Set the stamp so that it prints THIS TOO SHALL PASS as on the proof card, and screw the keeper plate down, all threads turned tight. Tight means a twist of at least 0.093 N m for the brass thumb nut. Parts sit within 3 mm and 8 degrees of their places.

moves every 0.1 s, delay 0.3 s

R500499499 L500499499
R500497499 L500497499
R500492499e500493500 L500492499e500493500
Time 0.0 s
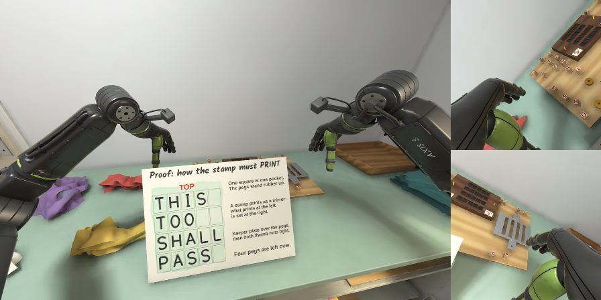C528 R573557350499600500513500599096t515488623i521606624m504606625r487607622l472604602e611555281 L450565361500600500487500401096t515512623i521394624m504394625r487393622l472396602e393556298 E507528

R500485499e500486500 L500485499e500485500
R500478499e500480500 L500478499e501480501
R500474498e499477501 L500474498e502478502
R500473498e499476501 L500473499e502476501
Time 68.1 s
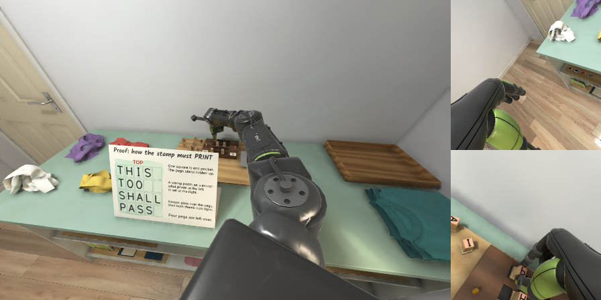C540 R484635444499600500516501599004t515533624i516559625m507545563r490542556l478541551e521565357 L358560234500600500586500449096t515512623i521394624m504394625r487393622l472396602e394552157 E440540

R500501499
R501501499
R501502499
R500503498
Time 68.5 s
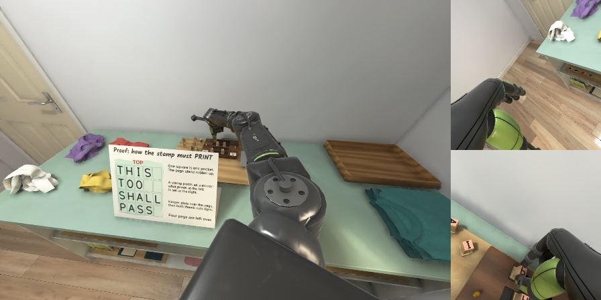C540 R484636444498600499518501598004t515533624i516559625m507545563r490542556l478541551e520566357 L358560234500600500586500449096t515512623i521394624m504394625r487393622l472396602e394552157 E440540

R500503498
R500501498
hold
hold
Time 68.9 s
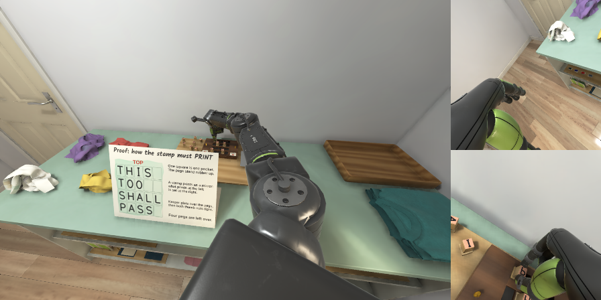C540 R484638445498600499518501598004t515533624i516558625m507545563r490542556l478541551e518567357 L358560234500600500586500449096t515512623i521394624m504394625r487393622l472396602e394552157 E440540

Rt502509498i502491498
Rt500503499i500497499
Rt500499500i500501500
Rt500497500i499503500
Rt500496500i500504500
hold
Rt500499500i500503500m500500502r500499502l500499501
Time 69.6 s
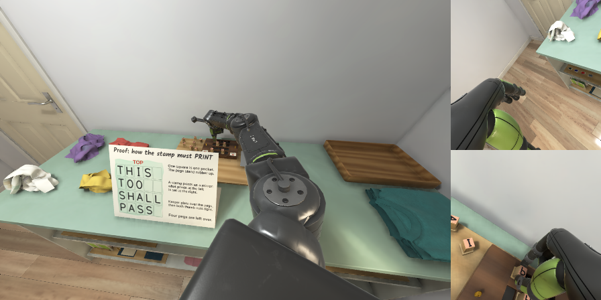C540 R484638445498600500518501598006t515532624i516559626m507545563r490542556l478541551e518567357 L358560234500600500586500449096t515512623i521394624m504394625r487393622l472396602e394552158 E440540

Rm500497504r500497503l501497503
Rm500500505r500499506l501498505
Rm500498505r500499504
Rm500500507r500500503
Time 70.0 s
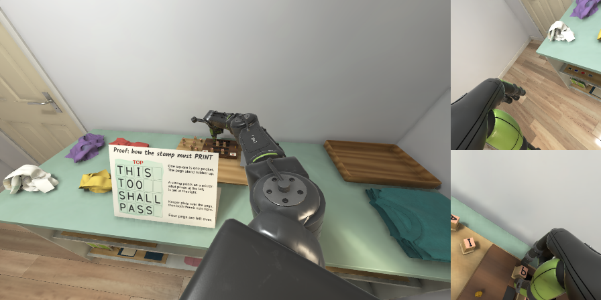C540 R484639444498600499518501598011t515528624i516563626m507545563r490542556l478541551e518567357 L358560234500600500586500449096t515512623i521394624m504394625r487393622l472396602e394552157 E440540

Rr500500502l500500502
R500497498m500501504r500500502
R500489498r500500502l500500502
R499481497r500500502l500500502
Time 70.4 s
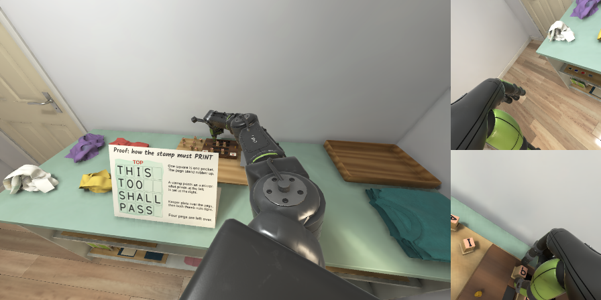C540 R484638444498600499518501598010t515528624i516565626m507543570r491540562l479539556e518567357 L358560234500600500586500449096t515512623i521394624m504394625r487393622l472396602e394552157 E440540

R490482486500502500500r500500502
R481487474500504500500
R473492465500504500500l500500501e505489501
R469496460500504500500e499492501
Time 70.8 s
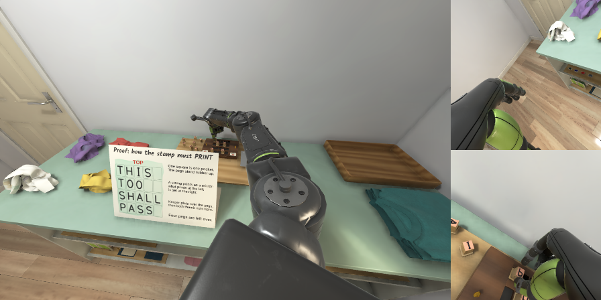C540 R483634443498600499519501598011t515528624i516565626m507544574r491540565l479539559e522564357 L358560234500600500586500449096t515512623i521394624m504394625r487393622l472396602e394552157 E440540

R466498458500505500500e492495500
R467499458500505500500
R467499459499505500500
R470500462499504499500
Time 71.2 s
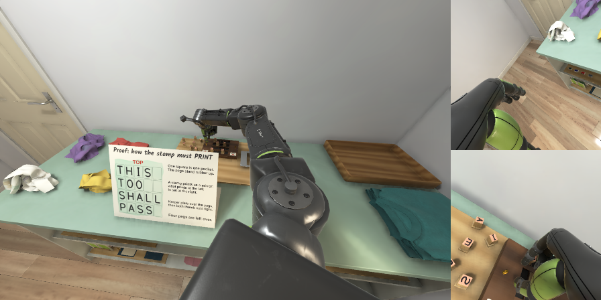C540 R472631430498600500524501597011t515528624i516565626m507544574r491540566l478539560e524560358 L358560234500600500586500449096t515512623i521394624m504394625r487393622l472396602e394552158 E440540

R476503468499503500500
R484506477500503500500
R492509488
R498510496
